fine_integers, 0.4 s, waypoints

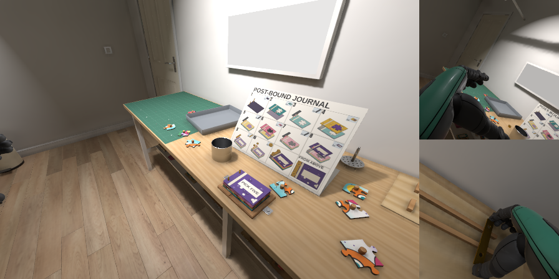R 452 -811 24, -1 2 -100, 65 -76 -2, 85, tips 15 2 125, 21 102 125, 4 101 125, -13 100 121, -26 95 107. L 363 393 286, 69 -71 -14, -69 -60 -41, 96, tips 15 12 123, 21 -106 124, 4 -106 125, -13 -107 122, -28 -104 102. Base. Head 8 17. Camera 205 13 453, 85 13 -52, 13 -99 -3
45208,-81119,2411,-29275,-10741,86,8463,1462,169,12460,2092,10182,12509,426,10082,12508,-1258,10008,12084,-2606,9536,10668,36344,39312,28607,18098,-12646,18835,9600,1504,1197,12309,2111,-10565,12424,398,-10618,12530,-1255,-10691,12154,-2811,-10438,10221,0,0,0,1346,2958

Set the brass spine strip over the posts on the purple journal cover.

45182,-81112,2407,-29269,-10733,91,7241,1513,1432,12527,2018,8984,12744,426,10682,12408,-1258,10208,12084,-2655,9811,10531,36352,39315,28604,18099,-12646,18833,9600,1502,1195,12310,2112,-10562,12425,398,-10616,12531,-1257,-10692,12153,-2812,-10437,10222,9,3,1,1346,2958
